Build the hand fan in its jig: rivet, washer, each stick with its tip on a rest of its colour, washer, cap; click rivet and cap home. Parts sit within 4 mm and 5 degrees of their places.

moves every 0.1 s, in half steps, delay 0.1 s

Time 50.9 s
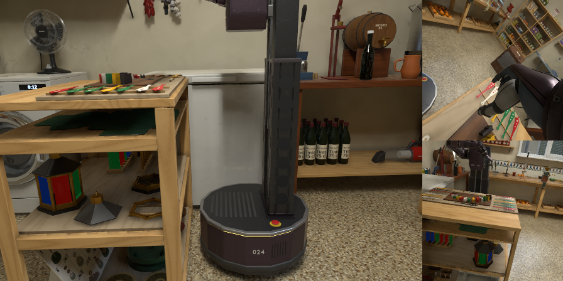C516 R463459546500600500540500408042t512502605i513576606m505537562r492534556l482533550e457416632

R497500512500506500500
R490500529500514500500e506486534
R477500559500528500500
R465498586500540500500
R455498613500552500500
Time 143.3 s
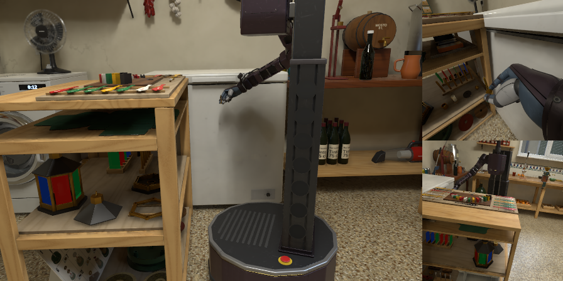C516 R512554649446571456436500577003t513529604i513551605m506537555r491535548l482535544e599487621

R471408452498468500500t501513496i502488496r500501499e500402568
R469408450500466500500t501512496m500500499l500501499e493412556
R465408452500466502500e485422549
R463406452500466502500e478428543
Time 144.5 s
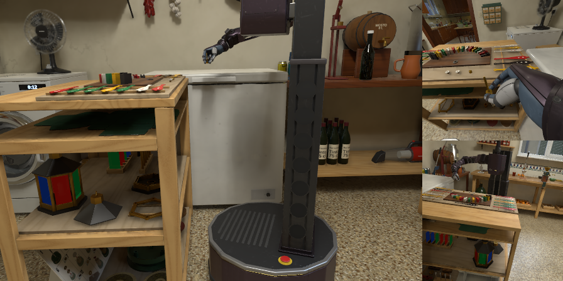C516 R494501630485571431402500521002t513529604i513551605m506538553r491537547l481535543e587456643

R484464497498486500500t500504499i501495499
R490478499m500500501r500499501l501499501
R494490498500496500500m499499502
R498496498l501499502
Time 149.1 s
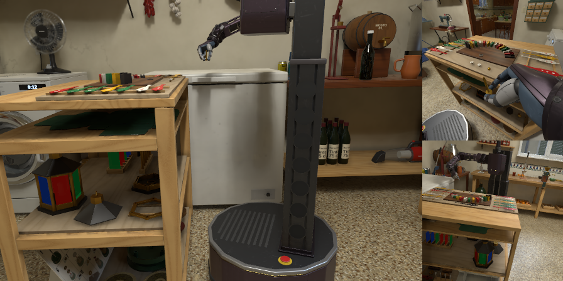C516 R495502628514576436402501480003t514528604i513551605m505537555r491536549l482534545e571445649

R498494498500506500500e512514495
R498496498500506500500e512514497
R498496496500504500500e506508498
R496496496498504500500t499505499e504506498
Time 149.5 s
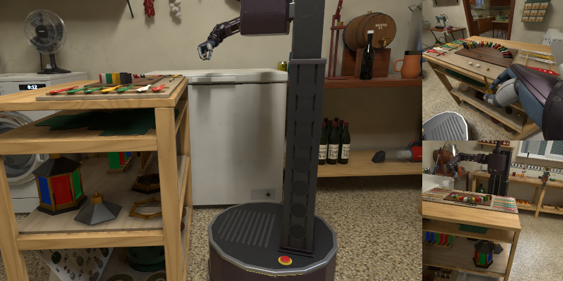C516 R494502628512576436401501483003t514528604i513551605m505537555r492536549l482534545e573447649

R494494494498504500500e502504498
R494496492498504500500e502502498
R493496490498504500500e496490500
R491496490498504500500e496492500
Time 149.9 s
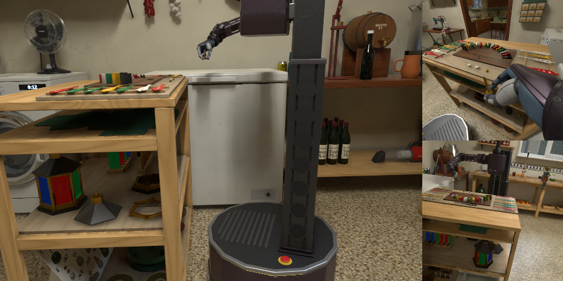C516 R493501627510575434401501486003t513528604i513551605m505537555r492536549l482534545e573448649

R491496488
R489496489498502500500
R489494489498502502500e498504500
R489496489e494490502
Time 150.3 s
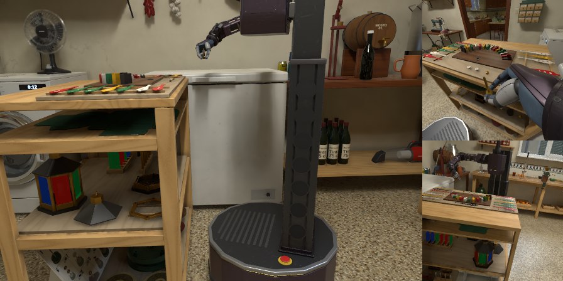C516 R491500625508574433401500488003t513528604i513551605m505537555r492536549l482534545e572446649

R489494489
R489494487
R489494487500502500500
R489494489
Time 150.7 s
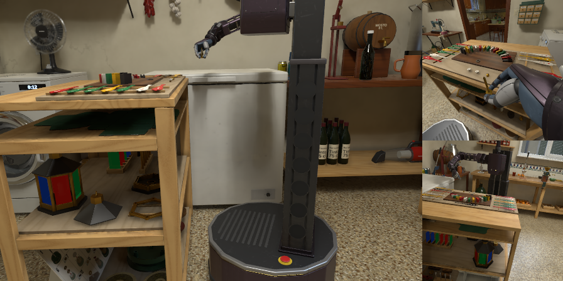C516 R489499623508574433401500488003t513528604i513551605m505537555r492536549l482534545e570444650

R491494490
R491494490
R491494490
R492494492
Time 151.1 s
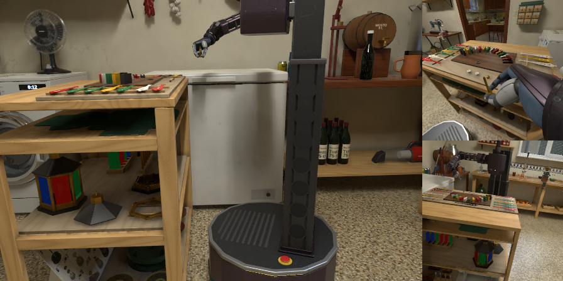C516 R487498622507574433401500489003t513528604i513551605m505537555r492536549l482534545e568443650

R494494494
R496494494
R496496494502500500500
hold
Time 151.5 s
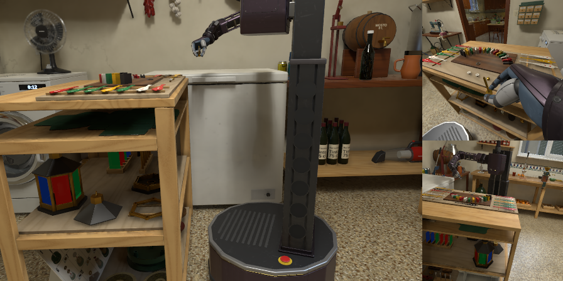C516 R486498621507574433401500489003t513528604i513551605m505537555r492536549l482534545e567442650

R498498496
hold
hold
R500498498
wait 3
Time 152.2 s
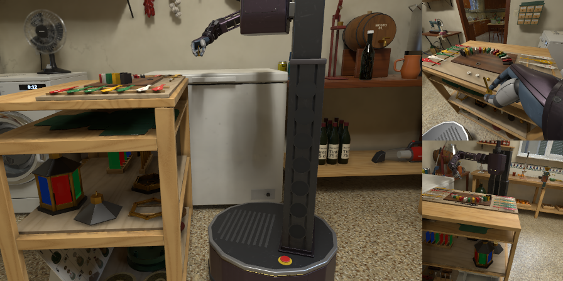C516 R486497621507574433401500489003t513528604i513551605m505537555r492536549l482534545e567442650

R500498498
R500490498e498490500
R500476498e498474500
R500460498e498458500
R500448498e502452500
R500438498e504452500
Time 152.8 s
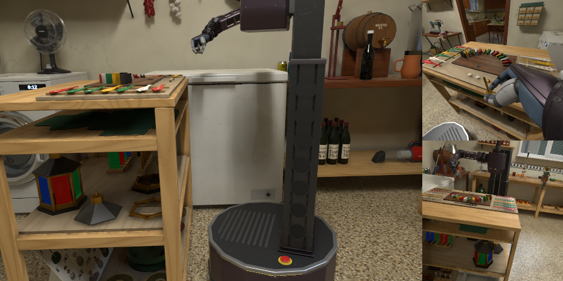C516 R486492621507574433401500489003t513528604i513551605m505537555r492536549l482534545e567435650

R500438498t499505499e504452500
R500442498e502450500
R500446496e500450500
R500448496e500450500
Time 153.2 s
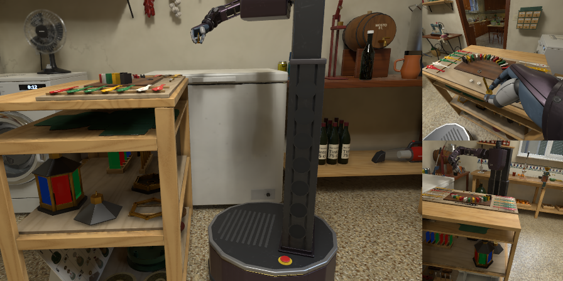C516 R486480621507574433401500489003t512528604i513551605m505537555r492536549l482534545e568426650

R500448498e500450500
R500450498e500450500
R500452498e500450500
R500458498e496450500
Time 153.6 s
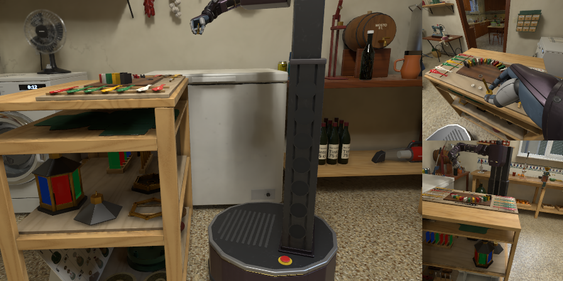C516 R486471621507574433401500489003t512528604i513551605m505537555r492536549l482534545e568416650

R500470498e494458500
hold
hold
hold
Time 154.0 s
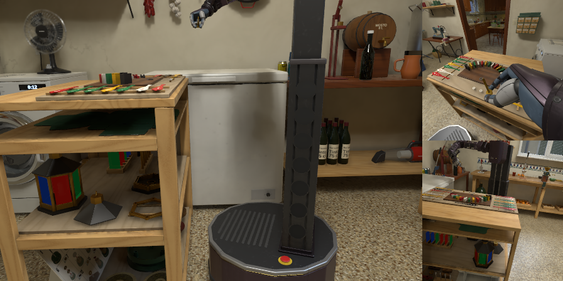C516 R486466621507574433401500489003t512528604i513551605m505537555r492536549l482534545e567410650

hold
Rt501506498
hold
R508516498500506500500
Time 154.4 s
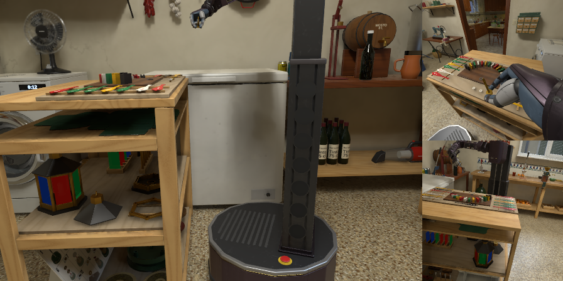C516 R486466621507574433401500489003t512528604i513551605m505537555r492536549l482534545e567411650

R522544497498518500500
R536566494498526500500
R540572492498530500500
R540574492498530500500
